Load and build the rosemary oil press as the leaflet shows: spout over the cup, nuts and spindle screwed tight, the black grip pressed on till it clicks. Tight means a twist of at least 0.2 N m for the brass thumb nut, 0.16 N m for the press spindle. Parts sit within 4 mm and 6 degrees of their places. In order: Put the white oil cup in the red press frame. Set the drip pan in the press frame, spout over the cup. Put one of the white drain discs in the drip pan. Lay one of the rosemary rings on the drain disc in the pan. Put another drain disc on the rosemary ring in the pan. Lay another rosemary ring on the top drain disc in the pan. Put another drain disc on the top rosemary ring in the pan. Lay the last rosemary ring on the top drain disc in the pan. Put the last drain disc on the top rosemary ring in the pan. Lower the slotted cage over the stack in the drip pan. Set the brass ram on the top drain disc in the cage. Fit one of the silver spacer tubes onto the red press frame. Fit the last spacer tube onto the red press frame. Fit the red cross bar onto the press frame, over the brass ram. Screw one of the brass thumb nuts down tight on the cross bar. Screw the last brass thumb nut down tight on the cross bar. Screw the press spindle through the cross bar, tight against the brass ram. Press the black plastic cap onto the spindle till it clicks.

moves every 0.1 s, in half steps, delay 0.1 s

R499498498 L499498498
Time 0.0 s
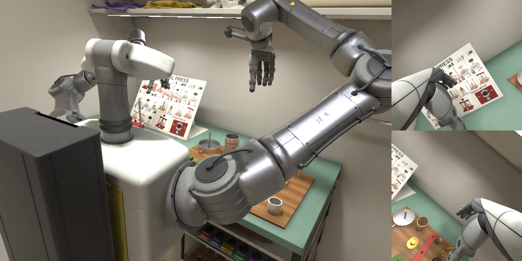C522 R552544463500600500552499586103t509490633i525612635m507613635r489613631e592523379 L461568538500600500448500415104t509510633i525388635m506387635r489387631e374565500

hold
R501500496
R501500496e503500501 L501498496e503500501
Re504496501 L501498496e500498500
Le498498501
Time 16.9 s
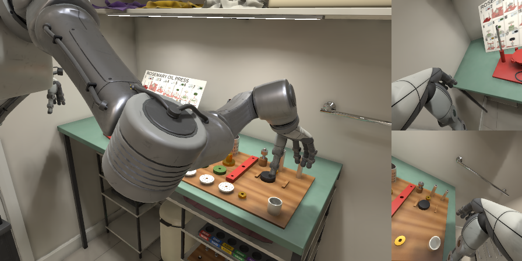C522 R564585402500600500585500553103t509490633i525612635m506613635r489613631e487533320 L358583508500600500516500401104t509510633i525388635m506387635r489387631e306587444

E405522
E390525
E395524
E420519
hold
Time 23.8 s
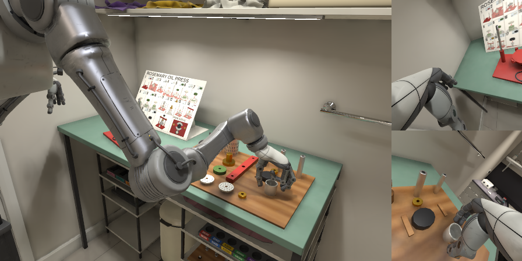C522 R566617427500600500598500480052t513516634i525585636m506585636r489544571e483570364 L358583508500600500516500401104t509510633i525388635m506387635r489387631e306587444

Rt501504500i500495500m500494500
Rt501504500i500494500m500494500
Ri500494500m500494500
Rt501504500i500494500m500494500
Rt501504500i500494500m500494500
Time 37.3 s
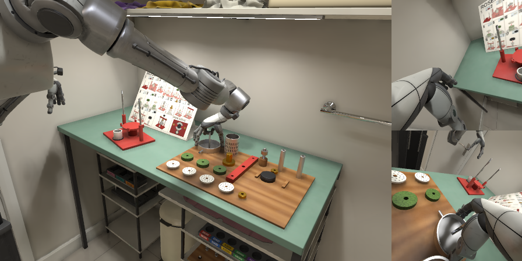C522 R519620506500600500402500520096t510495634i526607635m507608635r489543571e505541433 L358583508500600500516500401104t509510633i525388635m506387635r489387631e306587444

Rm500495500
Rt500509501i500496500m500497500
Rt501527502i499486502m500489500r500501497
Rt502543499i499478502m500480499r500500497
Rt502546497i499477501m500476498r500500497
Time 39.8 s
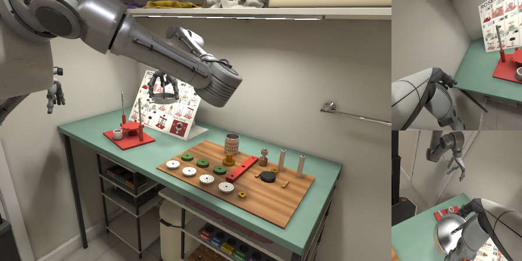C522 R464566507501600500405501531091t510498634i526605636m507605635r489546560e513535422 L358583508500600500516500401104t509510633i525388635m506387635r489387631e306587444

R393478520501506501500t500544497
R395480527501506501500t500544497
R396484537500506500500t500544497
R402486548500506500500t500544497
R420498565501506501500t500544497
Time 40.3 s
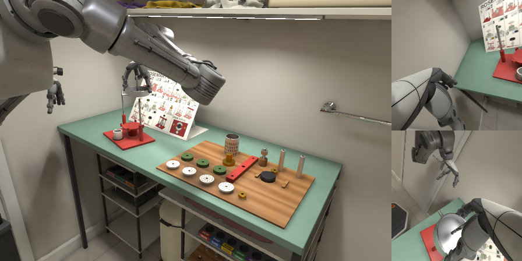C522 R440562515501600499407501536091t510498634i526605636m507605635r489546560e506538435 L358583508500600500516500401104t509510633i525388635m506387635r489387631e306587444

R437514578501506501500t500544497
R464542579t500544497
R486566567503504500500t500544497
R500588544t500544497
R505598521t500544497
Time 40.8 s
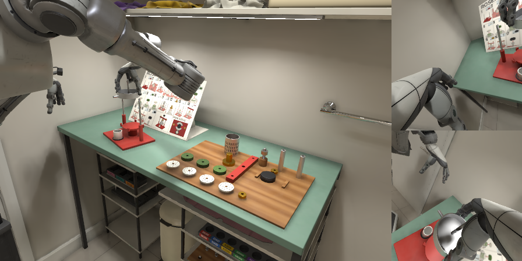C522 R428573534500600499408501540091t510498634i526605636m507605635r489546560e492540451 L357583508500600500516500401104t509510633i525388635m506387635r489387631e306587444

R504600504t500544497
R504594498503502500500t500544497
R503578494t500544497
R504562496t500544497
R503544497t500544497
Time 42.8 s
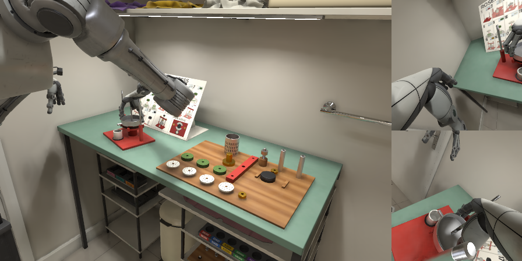C522 R429603535500600500409500541091t510498634i526605636m507605635r489546560e484552447 L357583508500600500516500401104t509510633i525388635m506387635r489387631e306587444

Rt499543497
Rt499543497i498476501
R500496497503498497500t499544497
R500494500508496491500t499544497
R500496500511496488500t499544497
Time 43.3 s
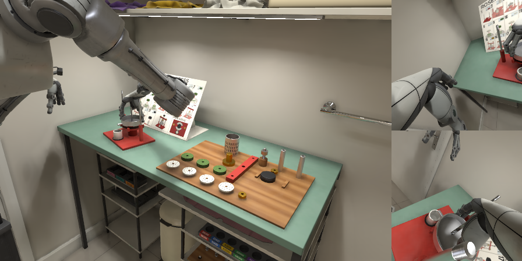C522 R429603535502600501408501540090t510498634i527604636m507605635r489546560e484552446 L357583508500600500516500401104t509510633i525388635m506387635r489387631e306587444

R497500497510498487500t499544497
R496504496508500491500t499544497
R496506496t499544497
R498506496t499544497
R496502493t499544497
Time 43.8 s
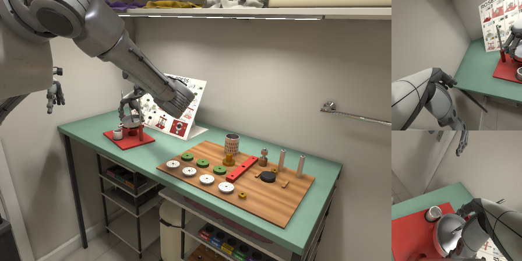C522 R429604536509599508408505539090t510498634i527604636m507605635r489546560e484553445 L357583508500600500516500401104t509510633i525388635m506387635r489387631e306587444

R493498493t499544497
R491498492t499544497
R494500495497500503500t499544497
R500504497493500507500t499544497
R504506498489500512500t499544497
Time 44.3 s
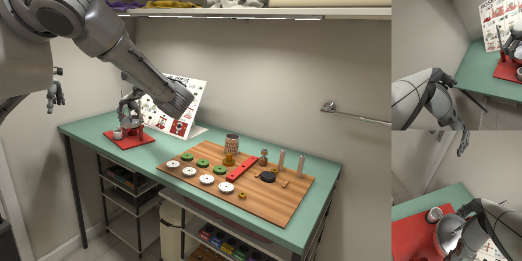C522 R428605535509599507408505539091t510497634i526604636m507605635r489546560e484554445 L358583508500600500516500401104t509510633i525388635m506387635r489387631e306587444

R506506500489500512500t499544497
R506504500490500510500t499544497
R506502500t499544497
R504500498t499544497
Rt499544497
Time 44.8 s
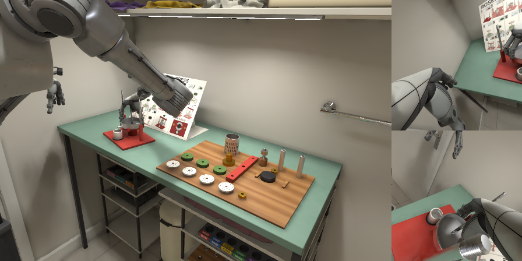C522 R429607536500600499408500539090t510498634i527604636m507605635r489546560e483552447 L357583508500600500516500401104t509510633i525388635m506387635r489387631e306587444

R501498499t498544497
Rt498544497
Rt498544497
Rt498522501i498488501m500488500
Rt500499500i500499500m500499500
Ri500501500m500501500
hold
Rt500500501i500500501m500501500
Ri500500501
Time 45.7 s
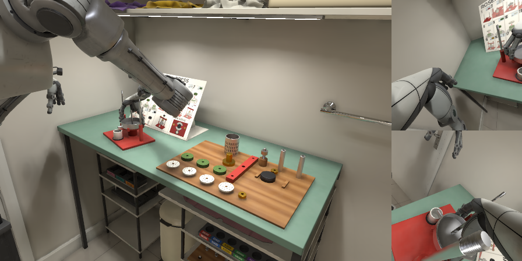C522 R429607536500600500408500539095t510495634i527607635m508607635r489546560e483552447 L357583508500600500516500401104t509510633i525388635m506387635r489387631e306587444

Rt499496499i500503500m500504500r500500501
Rt499495498i499504499m500506500r500498505
Ri498505498m499505500r500497507
Rt500498499i499502499r500497507
Rm499500500r500499506
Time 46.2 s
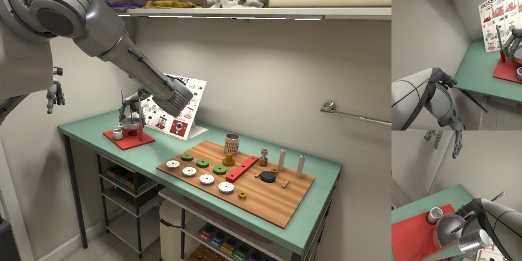C522 R429607536500600500408500539103t509490633i526612634m507613635r489544566e483552447 L358583508500600500516500401104t509510633i525388635m506387635r489387631e306587444

Rr500500504
hold
Rr500500501
Rr500500501
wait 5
R497486497
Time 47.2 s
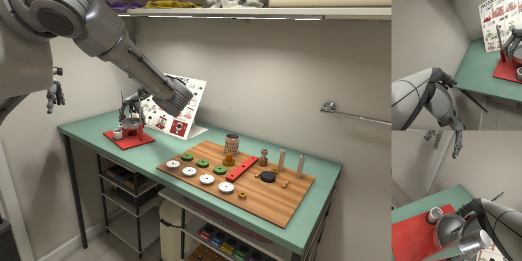C522 R429607536500600500408500539103t509490632i526612634m506613635r489543571e483552447 L357583508500600500516500401104t509510633i525388635m506387635r489387631e306587444

R493462496501502501500
R473448488500506500500t501508501i500493501m500496500
R440456473500514500500t502511501i500490501m500492500
R422476451500520500500t502513501i500488501m500490500
R429498427500522500500t502511500i500489500m500489500
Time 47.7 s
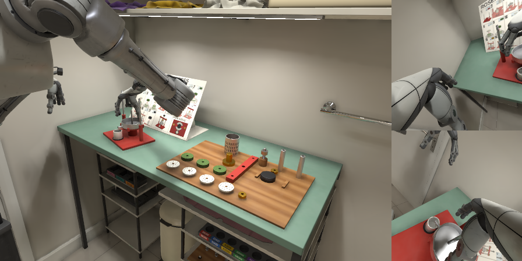C522 R423598533500600500410500544094t510497633i526606635m506609635r489543571e483553446 L358583508500600500516500401104t509510633i525388635m506387635r489387631e306587444

R461512411500522500500t502511500i500489500m500489500
R506518401500522500500t501507500i500490500m500489500
R544518401500522500500t501506500i500496500m500495500
R565518410499522501500i500497500m500495500
R577520419499522501500m500499500e535516387
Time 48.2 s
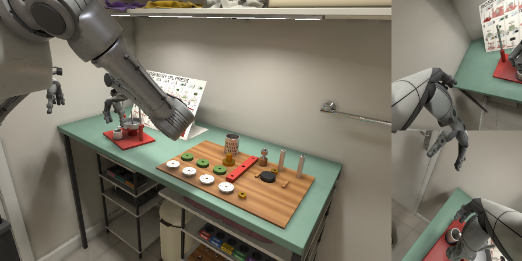C522 R419601509500600501423500563064t512512634i526591636m506593635r489543571e488566420 L357583508500600500516500401104t509510633i525388635m506387635r489387631e306587444

R584520423499524499500t500510500i500494500m500495500r500500498
R586520427499524499500t500500501i500499500m500498500r500501500
R587518431499522499500t500498500m500498500r500500501
R591520432499522499500t499495500r500500501
R593518436500522500500
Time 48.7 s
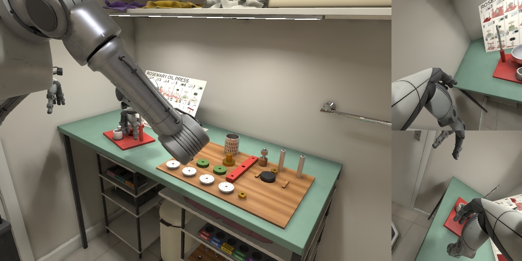C522 R442606489500600500438500578058t513514634i526588635m506589635r489544571e496564390 L358583508500600500516500401104t509510633i525388635m506387635r489387631e306587444

R593518439500522500500
R594518441499524499500
R592518444499524499500e509470415
R588516445500522497500e506470421
R579514451500520497500e507470435
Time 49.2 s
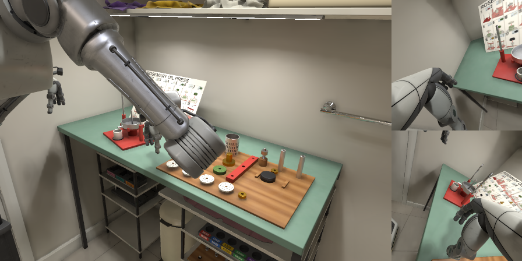C522 R467611474499600500456500590060t512513634i526589635m506589635r489543571e500556365 L358582508500600500516500401104t509510633i525388635m506387635r489387631e306587444

R567512458500516500500e506472447
R553510467500512500500
R539508476499510499500
R522504485
R508500494
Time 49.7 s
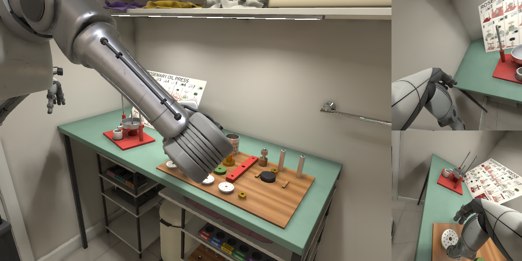C522 R482614464499600500467500595060t512513634i526589635m506589635r489543571e502550356 L358583508500600500516500401104t509510633i525388635m506387635r489387631e306587444

R500498497501502499500
hold
hold
R497498500
hold
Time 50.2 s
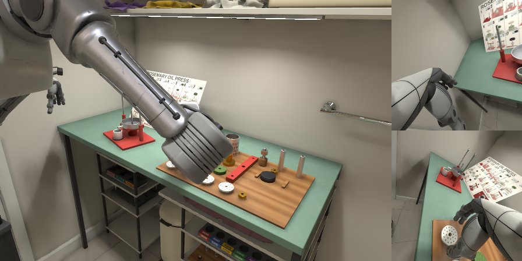C522 R483614464500600500468500595060t512513634i526589635m506589635r489543571e501550355 L358583508500600500516500401104t509510633i525388635m506387635r489387631e306587444

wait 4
R496498499
R494498500
hold
hold
hold
R499516499
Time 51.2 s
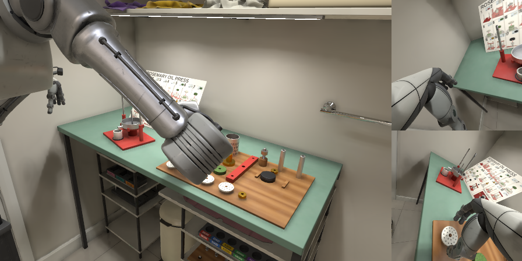C522 R482614464500600500468500595060t512513634i526589635m506589635r489543571e501551355 L358583508500600500516500401104t509510633i525388635m506387635r489387631e306587444

R497532500499500499500
R497532500
R497522500t500502500i500498500m500498500
R496512499t501505500i500495500m500495500
hold
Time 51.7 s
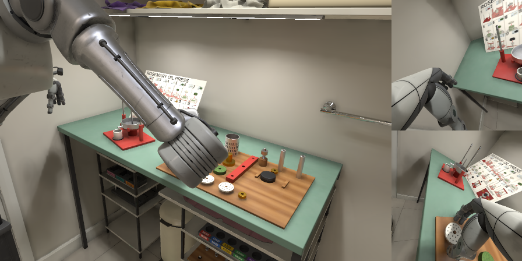C522 R482620464500600500468500595058t513513634i526588635m506588635r489543571e499553356 L358583508500600500516500401104t509510633i525388635m506387635r489387631e307587444

R499500499500500500500t501505500i500495500m501495500
Rt501504500i500495500m501495500
Rt501504500i500495500m500495500
Rt500499500i500495500m500499500
Rt500504500i500498500m500499500
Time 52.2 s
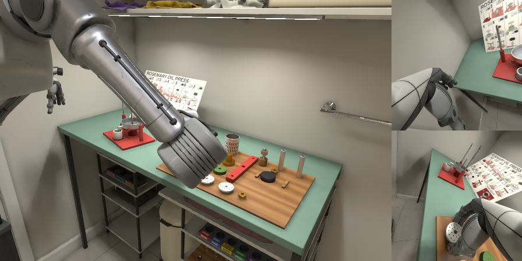C522 R482621464500600500468500595046t513518634i526580636m507581635r489543571e499554356 L358583508500600500516500401104t509510633i525388635m506387635r489387631e306587444

Rt501513498i499496499m500496499r500500497
R497494500t502521496i499492498m500491497
R494474500t501520496i499491498r500500497
R490450505500496500500t501520496i499489498m499489497r500500497
R475432518500488500500t501520496r500500497
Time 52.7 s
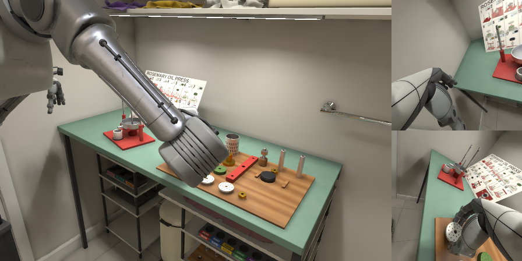C522 R482618465500600500468501595044t514520634i526580635m507581635r489543568e499553356 L358583508500600500516500401104t509510633i525388635m506387635r489387631e306587444

R458426532500482500500t501520496r500500497
R442430544500476500500t501520496r500501497
R429438554500470500500t501520496m500490498r500501497
R424450560499466501500t501520496r500501497
R421458563499464501500t501521496r500501497
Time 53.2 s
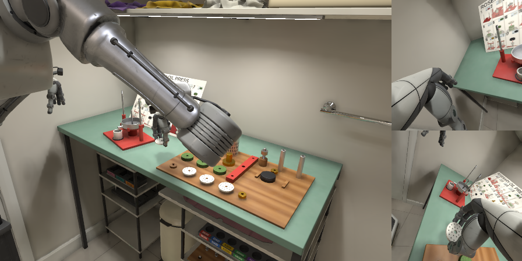C522 R467599477501600500446501584043t514520634i526580635m506581635r489545563e508550374 L358583508500600500516500401104t509510633i525388635m506387635r489387631e306587444

R420462565499464501500t501521496
R418466566501464501500t501521496r500501499e496510615
R420466567501464501500t501520496r500501499e488508618
R420466567501464501500t501520496
R421468569500464500500t501520496
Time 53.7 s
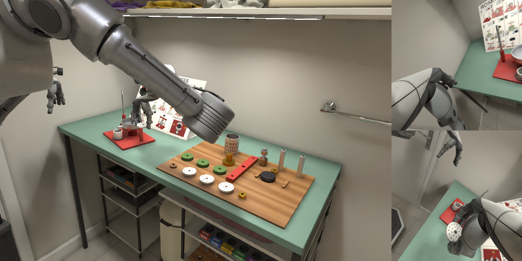C522 R446591495501600500422501562043t514520634i526580635m506581635r489546560e507551405 L358583508500600500516500401104t509510633i525388635m506387635r489387631e306587444

R423468570500464500500t501520496
R426468570500464503500t501520496
R427468571500466503500t501520496
R430468574501466501500t501521496
R436470580503464500500t501520496
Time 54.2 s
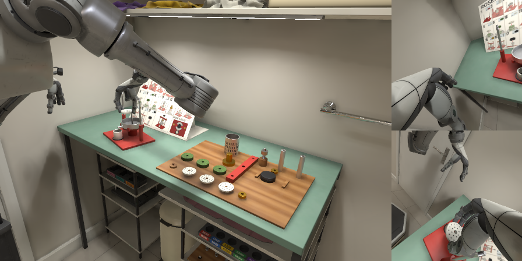C522 R427583515500600499406501533043t514520634i526580635m506581635r489546560e499545438 L358583508500600500516500401104t509510633i525388635m506387635r489387631e306587444

R447476585500464500500t500520496
R467484584500466500500t500520496
R506496569501468501500t500520496
R542512545503472500500t500521496
R549526521503480500500t500521496
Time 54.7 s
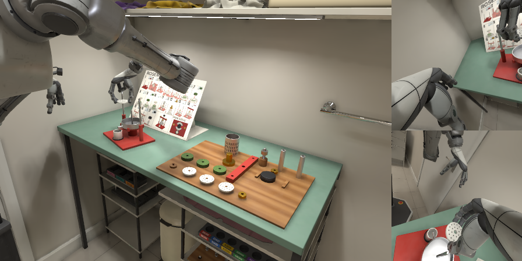C522 R423582534500600499400500502043t514520634i526580635m506581635r489546560e487535459 L357583508500600500516500401104t509510633i525388635m506387635r489387631e306587444

R534536505503488500500t500520496
R517534497t500520495
R506526497t500520495
R499514499500500500500t500520496
R499504499t500520496
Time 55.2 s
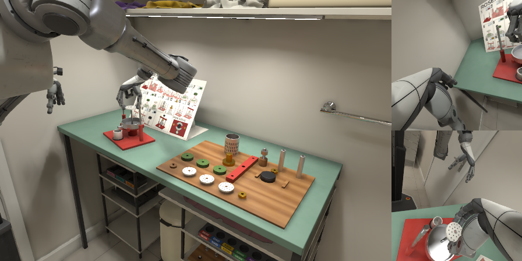C522 R428589535500600500400500497043t514520634i526580635m506581635r489546560e486536459 L357583508500600500516500401104t509510633i525388635m506387635r489387631e306587444

Rt500520496
Rt500520496
Rt500520496
Rt500520496m501490497
Rt500520496
Rt500520496
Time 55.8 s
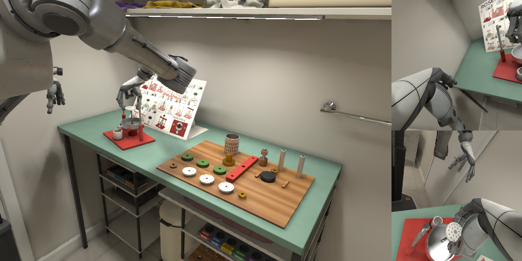C522 R428589535500600500400500497043t514520634i526580635m507581635r489546560e485537459 L357583508500600500516500401104t509510633i525388635m506387635r489387631e306587444

R501498496t500520496
Rt500520496
Rt500520496m499490497
Rt500520496
Rt500520496
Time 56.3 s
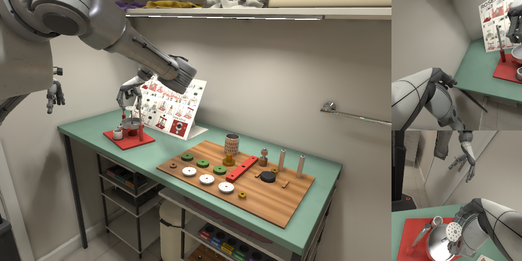C522 R428589535500600500400500497043t514520634i526580635m507581635r489546560e486537459 L357583508500600500516500401104t509510633i525388635m506387635r489387631e306587444

Rt500520496
R501500499t500520496
R503502500t500520496
R503506500t500520496
R501516499t500520496
R500530497t500520496
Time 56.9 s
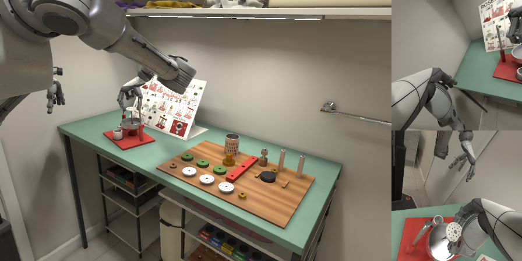C522 R429592535500600500400500497043t514520634i526580635m507581635r489546560e485537459 L357583508500600500516500401104t509510633i525388635m506387635r489387631e306587444

R500540497t500520496
R500544497t500520496
R500542497t500520496
R500534497t500520496
R500522497501500499500t499520496
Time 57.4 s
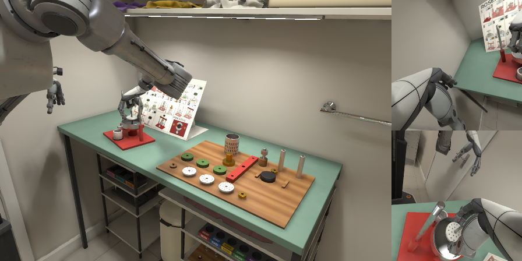C522 R429603535500600500400500497043t514520634i526580635m507581635r489546560e481542458 L357583508500600500516500401104t509510633i525388635m506387635r489387631e306587444

R500510497t500510499i499495500m500495499
R500504497t500501500i500499500m500499500
Rt500499500i500501500m500501500
R501500499
Rt500500499i500501500m500501500
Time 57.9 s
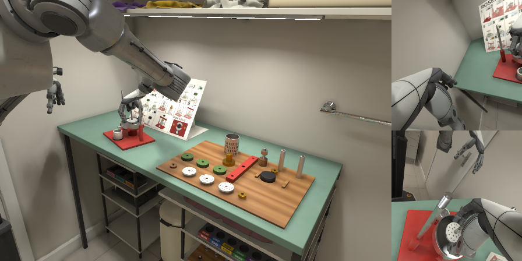C522 R429605535501600500400501497047t513518634i526581636m507582635r489546560e481542458 L357583508500600500516500401104t509510633i525388635m506387635r489387631e306587444

Rt500499500i500501500m500501500
Rt500497500i500503500m500503500
hold
Rt500499500r500500501
Rm500500499r500498505
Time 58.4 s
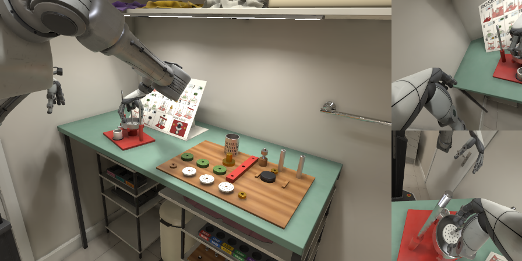C522 R429605535501600500400501497052t513516634i526584636m507585636r489546560e481542458 L357583508500600500516500401104t509510633i525388635m506387635r489387631e306587444

R497484497t500497500i499504500m500503500r500499506
R497460497r500499506
R491436489500504500500m500503500r500499506
R478422477500512500500r500499505
R463430454499520501500
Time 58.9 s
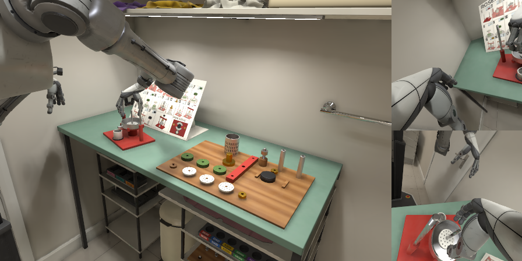C522 R427593534501600501400501501058t513513634i525588636m507588635r489544569e485540457 L357583508500600500516499401104t509510633i525388635m506387635r489387631e306587444

R454452432499528501500
R468480415499534501500r500500501
R492502407499536501500
R523516409499536501500
R551526416499536501500
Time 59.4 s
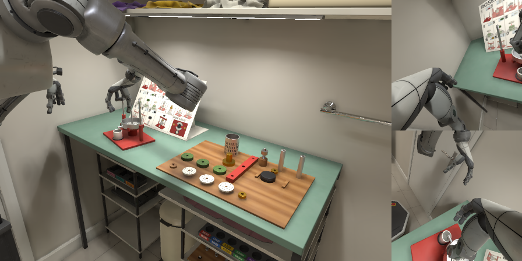C522 R423588513501600500405501530059t512513634i525588636m507589635r489544571e496548437 L357583508500600500516499401104t509510633i525388635m506387635r489387631e306587444

R569530430499536501500
R579532440500536500500
R585532448500536500500
R588532454500534500500
R589532458499534499500
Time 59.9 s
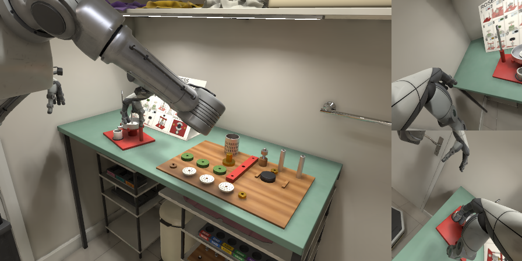C522 R444596498500600500420500560059t512513634i525588636m507589635r489544571e506552408 L358583508500600500516500401104t509510633i525388635m506387635r489387631e306587444

R591532462499536499500
R591532465499536499500e506504415
R592532466500536500500
R592532469501536499500
R593530472500536497500
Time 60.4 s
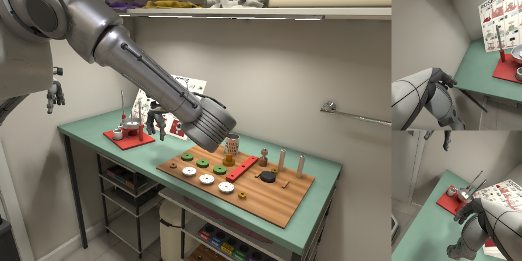C522 R469605489499600500444500583059t512513634i525588636m507589635r489544571e508552385 L358583508500600500516500401104t509510633i525388635m506387635r489387631e306587444

R590530472499534499500
R584528475500532497500
R574524479500530497500
R563520483501526499500
R546516486501520499500
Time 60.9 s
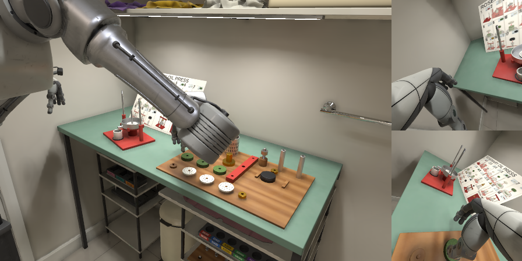C522 R491612482499600500470500595059t512513634i525588636m507589635r489544571e507551373 L358583508500600500516500401104t509510633i525388635m506387635r489387631e306587444

R534510491500514497500
R520506494499508499500
hold
hold
hold
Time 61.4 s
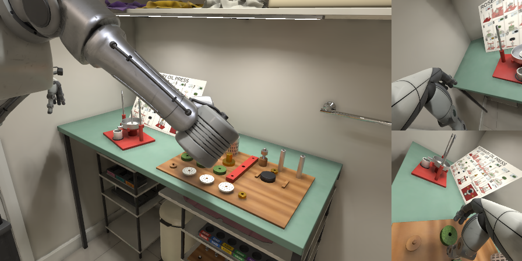C522 R496614481500600499476501597059t512513634i525588636m507589635r489544571e506551371 L358583508500600500516500401104t509510633i525388635m506387635r489387631e306587444

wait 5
R496496502
hold
hold
R497502500
R496516499
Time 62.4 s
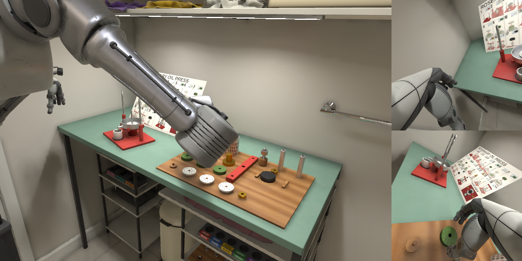C522 R496614481500600499476501597059t512513634i525588636m507589635r489544571e506552371 L358583508500600500516500401104t509510633i525388635m506387635r489387631e306587444

R496532499503500500500
R496532499
R499522499t500502500i500498500m500499500
R499512499t501505500i500495500m500495500
hold
